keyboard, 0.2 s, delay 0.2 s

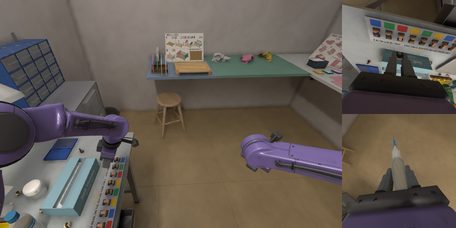R 335 521 385, 43 80 42, 70 0 -72, 34. L -266 565 412, -35 94 -3, 6 -1 -100, 17. Base. Camera 669, 0 60 80, 100 0 0

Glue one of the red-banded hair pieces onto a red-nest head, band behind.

R> x1 L> f2 x4
